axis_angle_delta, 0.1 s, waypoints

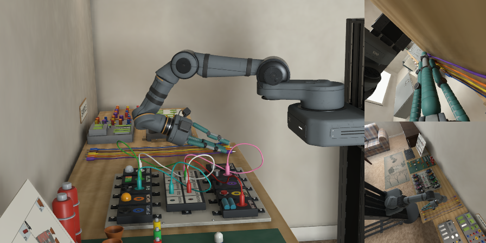R 359 -158 26, -92 0 -40, 40 -1 -92, 23. Camera 596 1640 515, -5 -98 -21, -100 6 -3

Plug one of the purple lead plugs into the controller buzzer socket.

position: 0.0 0.0 -0.7; rotation: 0.42 -0.85 -0.32 0.2; gripper: 0.0
